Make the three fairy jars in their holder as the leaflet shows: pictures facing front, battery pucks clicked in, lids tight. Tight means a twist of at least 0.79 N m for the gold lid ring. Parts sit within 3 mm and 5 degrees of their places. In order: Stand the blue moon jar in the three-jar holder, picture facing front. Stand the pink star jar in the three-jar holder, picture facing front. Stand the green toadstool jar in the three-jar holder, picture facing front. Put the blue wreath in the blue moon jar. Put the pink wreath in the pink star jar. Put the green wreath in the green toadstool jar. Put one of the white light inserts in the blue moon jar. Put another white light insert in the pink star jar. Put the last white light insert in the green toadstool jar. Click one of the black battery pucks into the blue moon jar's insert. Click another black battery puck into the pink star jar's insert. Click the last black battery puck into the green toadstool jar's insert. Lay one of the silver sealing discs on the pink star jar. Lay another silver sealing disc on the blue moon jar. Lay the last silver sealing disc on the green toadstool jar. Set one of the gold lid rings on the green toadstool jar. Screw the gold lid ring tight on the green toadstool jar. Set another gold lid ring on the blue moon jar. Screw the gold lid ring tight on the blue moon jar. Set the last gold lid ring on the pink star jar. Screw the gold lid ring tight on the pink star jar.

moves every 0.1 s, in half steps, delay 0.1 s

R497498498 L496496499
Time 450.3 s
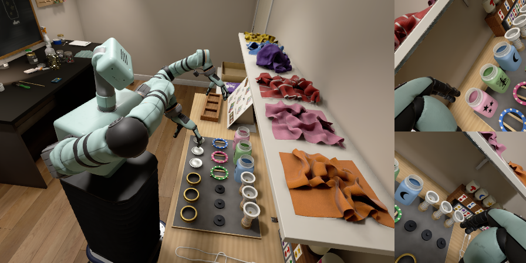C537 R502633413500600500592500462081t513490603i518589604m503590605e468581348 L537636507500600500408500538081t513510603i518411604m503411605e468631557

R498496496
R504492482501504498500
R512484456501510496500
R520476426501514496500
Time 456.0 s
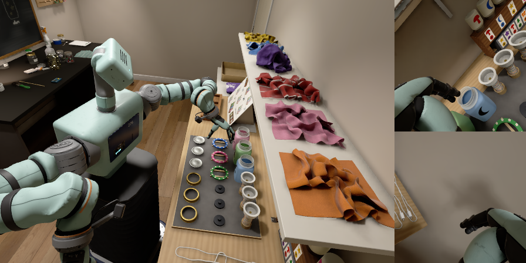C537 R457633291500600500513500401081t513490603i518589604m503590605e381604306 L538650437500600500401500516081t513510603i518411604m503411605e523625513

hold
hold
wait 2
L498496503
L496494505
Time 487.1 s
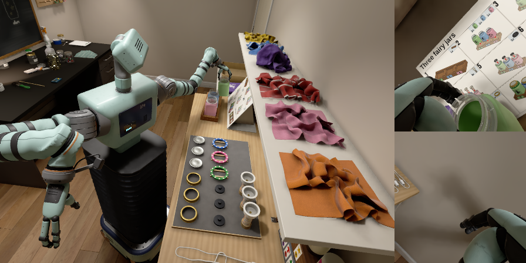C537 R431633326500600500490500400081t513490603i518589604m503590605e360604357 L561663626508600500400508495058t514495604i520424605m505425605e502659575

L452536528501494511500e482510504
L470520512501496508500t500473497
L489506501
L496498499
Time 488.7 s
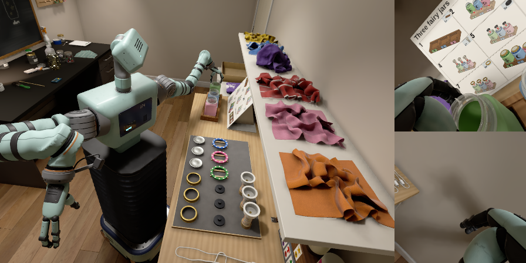C537 R430633326500600500490500400081t513490603i518589604m503590605e360604357 L550673633500600499400500490058t513495605i520424605m505425605e497661577

L498518499
L498508499
hold
hold
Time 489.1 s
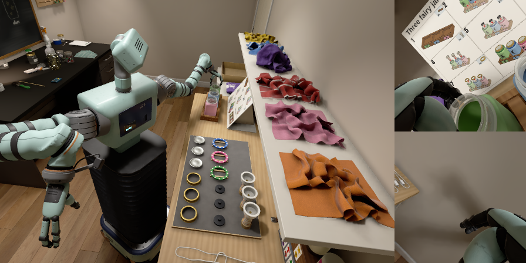C537 R431633326500600500490500400081t513490603i518589604m503590605e360604357 L550678633500600499400500491058t512495605i520424605m505425605e496663576

hold
L498498499t502480498i499511500m500509499
Lt501493500i499504500m500503500
Lt500501500i500499500m500499500
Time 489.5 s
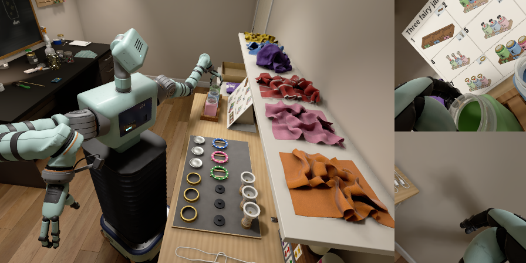C537 R430633326500600500490500400081t513490603i518589604m503590605e360604357 L550678633500600499400500491059t512496605i520424605m505425605e496664576

Lt500501500i500498500m500499500
Lt500501500i500498500m500498500
Lt500501500i500497500m500497500
Lt500506500i500494500m500494500
Lt501510499i500492500m500492500
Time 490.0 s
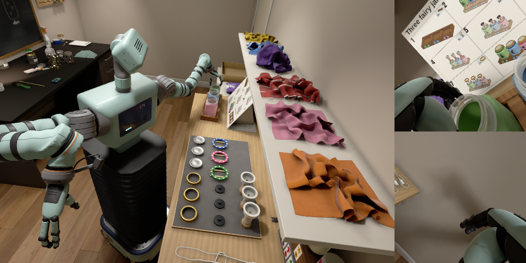C537 R430633325500600500490500400081t513490603i518589604m503590605e360604357 L550678633500600499400500491064t512499604i520422605m505422605e496664576

Lt501508500i500495500m500494500
Lt500503500
L498492499
L498476499
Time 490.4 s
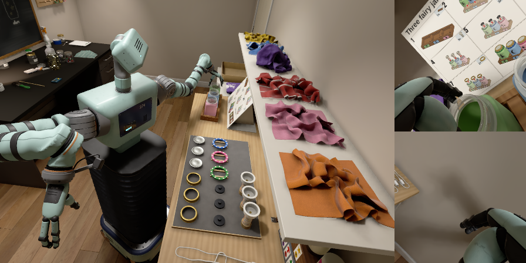C537 R430633325500600500490500400081t513490603i518589604m503590605e360604357 L550678633500600499400500491080t513508604i520415605m505415605e496664576

L498460496501504498500
L498460483501518498500
L499466466501530498500
L501472434501538498500
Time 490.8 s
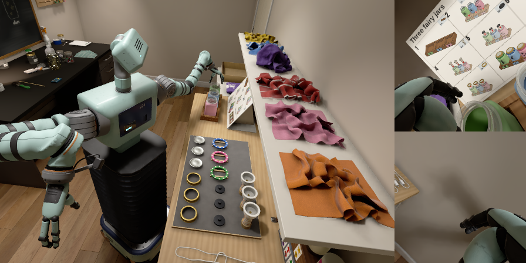C537 R430633325500600500490500400081t513490603i518589604m503590605e360604357 L550672631500600500400500497079t512507604i520415606m505415605e497661577

L500474406500542500500e477528497
L498480389500542500500e439526513
L497488381497540500500e424516519
L496494379496540502500
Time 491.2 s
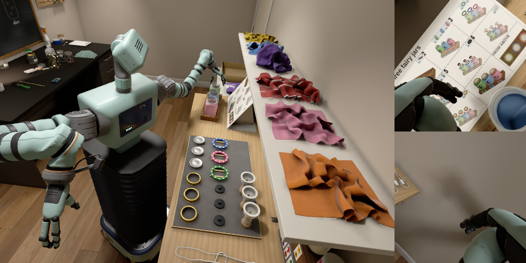C537 R431633325500600500490500400081t513490603i518589604m503590605e360604357 L551667613501600502404500527079t512506604i520415605m505415605e491666577

L496500379496538502500
L499502379496536502500
L500504380496536502500e489516494
L500506380497536500500e500518490
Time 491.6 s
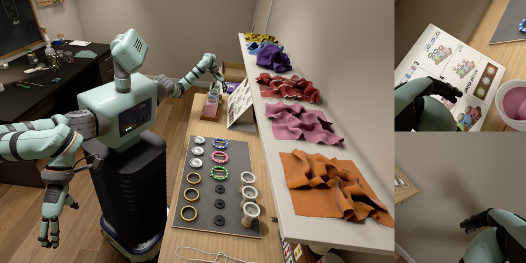C537 R430633325500600500490500400081t513490603i518589604m503590605e360604357 L551667586500600502415499553079t512507604i520415605m505415605e481668578

L499508379497536500500e506518487
L497510381497536500500e512518484
L496514382496536499500e519518482
L496518382496536499500e525522479
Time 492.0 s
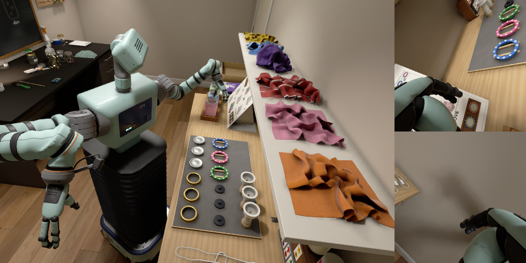C537 R430633325500600500490500400081t513490603i518589604m503590605e360604357 L551669560500600502432498574079t512507604i520415605m505415605e483672576

L498518384497536500500e533522475
L498520384497536500500e538522469
L498520384496536499500e541524464
L496522382496536499500e545526456
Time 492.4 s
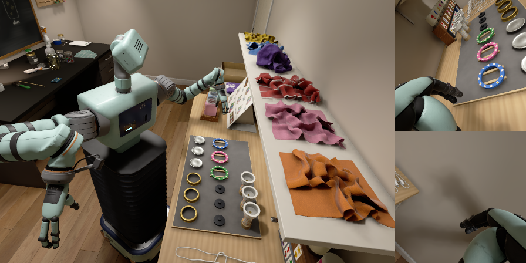C537 R430633325500600500490500400081t513490603i518589604m503590605e360604357 L551674534500600501455499589079t512507604i520415605m505415605e489677570

L497524385496534499500e547528450
L497522391496534499500e545526446
L497522401496530499500e542524447
L496514425496522499500e532518456
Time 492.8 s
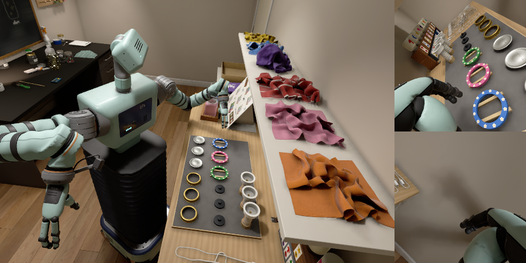C537 R430633325500600500490500400081t513490603i518589604m503590605e360604357 L550680509500600499480501598079t512507604i520415605m505415605e500682560

L496508453497516500500e519512469
L497504478e509506482
hold
hold
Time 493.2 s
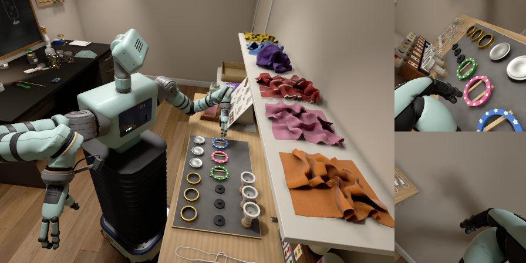C537 R430633325500600500490500400081t513490603i518589604m503590605e359604357 L550683498500600498492502600079t512507604i520415605m505415605e505684554

hold
hold
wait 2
L500498503
hold
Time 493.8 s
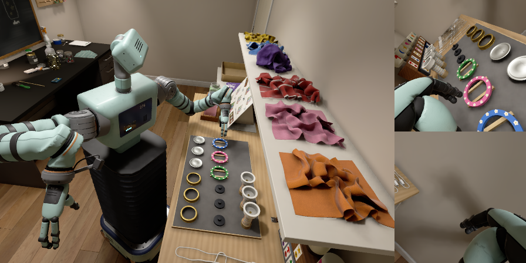C537 R430633325500600500490500400081t513490603i518589604m503590605e359604357 L550683497500600498492502600079t512507604i520415605m505415605e505685553

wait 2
Lt500501500i500498499
Lt500507498i499492497m500495499
Lt500515493i498483491m499487494
Lt499520488i498479487m499480490
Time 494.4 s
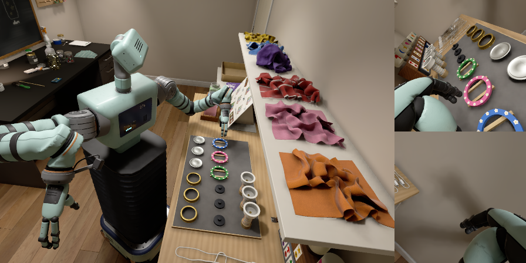C537 R430633325500600500490500400081t513490603i518589604m503590605e359604357 L550683498500600498492502600081t512508604i520413605m505414605e505685553

Lt500518487i498482487m498481488
Lm499486490
hold
Lt501503497
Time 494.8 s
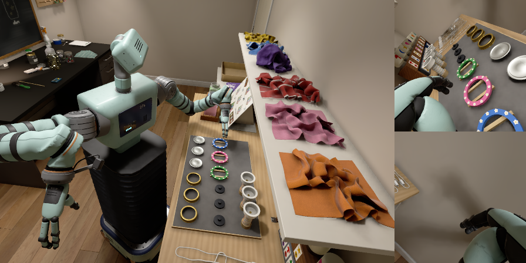C537 R430633325500600500490500400081t513490603i518589604m503590605e359604357 L550683498500600498492502600081t512529591i518391591m504393593e505685553

hold
Le499492512
Le498476532
Le498464544
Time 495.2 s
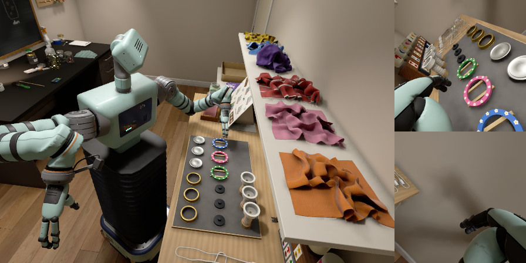C537 R430633325500600500490500400081t513490603i518589604m503590605e359604357 L550683498500600498492502600081t513531589i518390590m504390591e504684554

Le498456547
Le497460539
hold
hold
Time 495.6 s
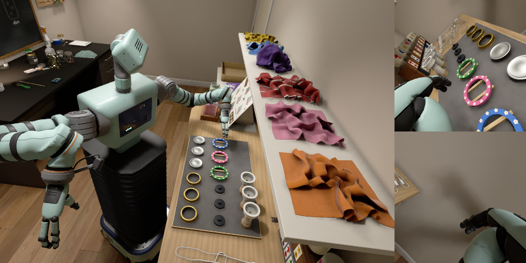C537 R430633325500600500490500400081t513490603i518589604m503590605e359604357 L550683498500600498492502600081t513531589i518390590m504390591e504675564

hold
L499514502t500495505i500507505m500505505
L499532502t500490509i500512509m500511509
L499542502t500489509i500513509m500511509
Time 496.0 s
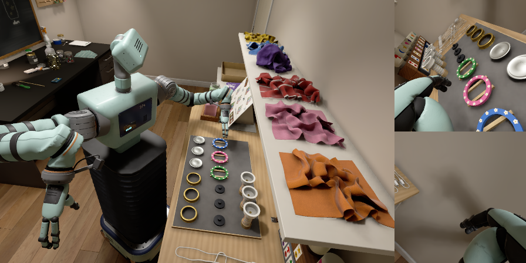C537 R430633325500600500490500400081t513490603i518589604m503590605e359604357 L550684498500600498492502600081t513531589i517391590m504390591e503676564

L499544502t500491506i500506504m500506504
L499544502t500494503i500505503m500506503
L497544500t500496502e478534480
L497546500i500506503m500505502e477534477
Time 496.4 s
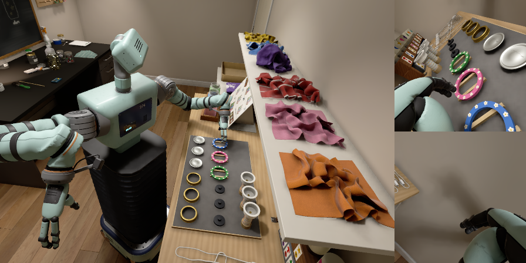C537 R430633325500600500490500400081t513490603i518589604m503590605e359604357 L550694498500600498492502600081t513519599i517402598m504401599e499682561

L499544502t500506496i500500501m500501501e478528480
L499534502t500501499i501500500e482520484
L499526502t500491503i500505502m500503501
L499514502t500474507i500517504m500509501
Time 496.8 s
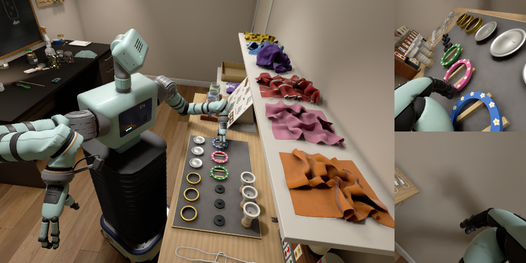C537 R430633325500600500490500400081t513490603i518589604m503590605e360604357 L550704498500600498492502600081t513521598i518404601m504404601e494688557

Lt500499501i500499500m500499500
Lt500497501i500502501m500501501
Lt500497501i500504501m500501501
Lt500504499i500499500m500500501
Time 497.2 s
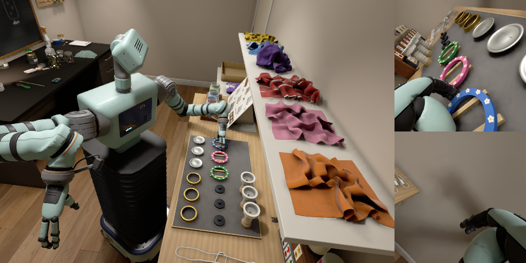C537 R430633325500600500490500400081t513490603i518589604m503590605e360604357 L550706498500600498492502600081t513511602i518409602m504406602e493689556

Lt500504500i500497500m500505503
Lt500505498i500494498m500509502
Lm500511502
Lt500501499m500511500
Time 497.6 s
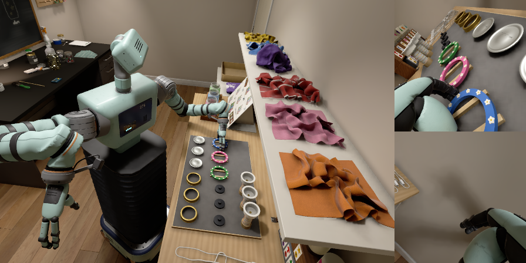C537 R430633325500600500490500400081t513490603i518589604m503590605e360604357 L550706498500600498492502600081t513513602i518407602m504412605e493689556

Lm500508500
Lt500495502i500503502m500499500
Lt500490503i500506502m500498500
L499494502t500487504i500508503m500500501
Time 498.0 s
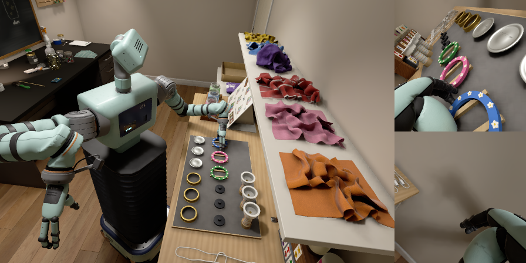C537 R430633325500600500490500400081t513490603i518589604m503590605e360604357 L550706498500600498492502600081t513515601i518406601m504419605e493689556

L499478502500498500500t499491502m500504500
L498462506500492500500i500504501m500508500
L498454522500478500500m500509500
L497452543500464500500t499492502i500505502m500511500e481482531
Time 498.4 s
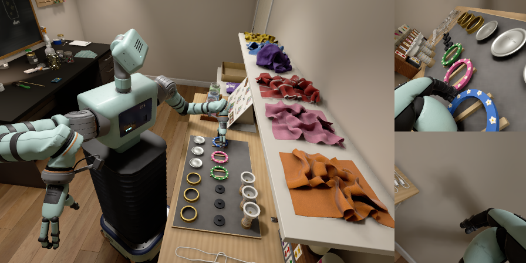C537 R430633325500600500490500400081t513490603i518589604m503590605e360604357 L550702498500600498489502599081t513509603i518412604m504414605e494687558

L495446570502456501500e467476542
L495440590502454501500e459464552
L495438600503456500500e455456554
L494440605504458501500e456456549
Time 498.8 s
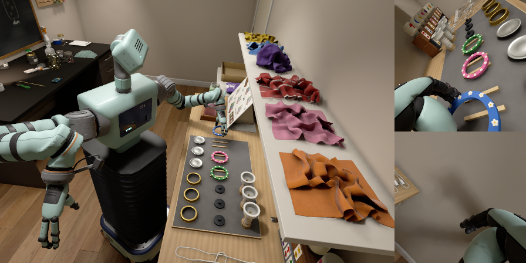C537 R430633325500600500490500400081t513490603i518589604m503590605e359604357 L550691512500600499459501591081t513511603i518414605m503416605e487681567

L494444607503460502500e455458544
L496448609502460501500e455460538
L494452610502460501500e457462532
L493454612502460501500e459464526
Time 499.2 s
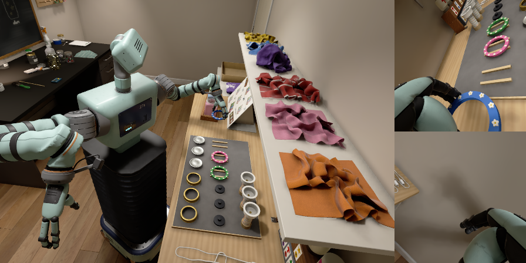C537 R430633325500600500490500400081t513490603i518589604m503590605e360604357 L549678536500600500432500574081t513511603i518414605m503416605e477672577

L495458613502460501500e463468521
L495466616500460500500e468474515
L494474617501460498500e470484509
L493480619501460498500e477486507
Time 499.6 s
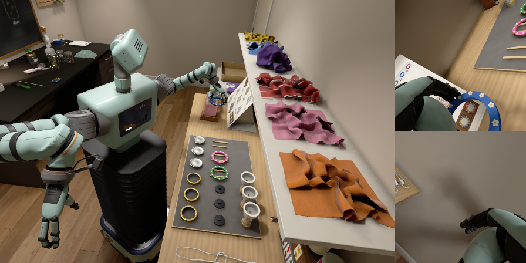C537 R430633325500600500490500400081t513490603i518589604m503590605e360604357 L547670561499600500413500550081t513511603i518414605m503416605e469665582

L494490620501460498500e483496502
L494500620501462498500i500502501e491504498
L495512613501464498500e498514493
L495522600501468498500
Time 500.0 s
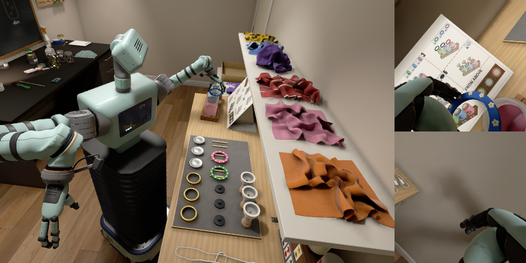C537 R430633325500600500490500400081t513490603i518589604m503590605e360604357 L546667587501600499403501523081t513511603i518414605m503416605e465664582

L497524574501476498500
L498518547501484498500
L497510523503492500500
L498502506503498500500
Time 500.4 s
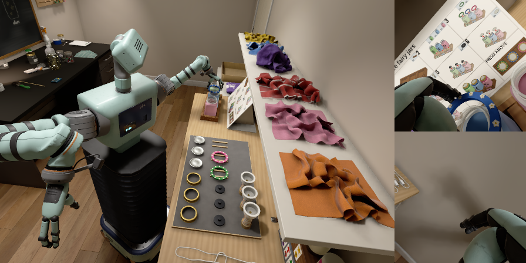C537 R430633326500600500490500400081t513490603i518589604m503590605e360604357 L546672603502600499400502504081t513511603i518414605m503416605e466666581

hold
hold
hold
hold
L502500501490500500500
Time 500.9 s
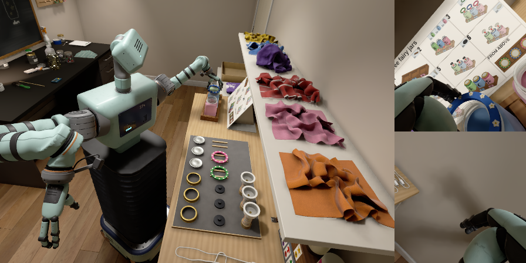C537 R430633325500600500490500400081t513490603i518589604m503590605e360604357 L545672604502600500400502503081t513511603i518414605m503416605e466667581

L503504502480500502500t498491502i499502500
L500508503482500501500
L500512503487500500500
L500516500
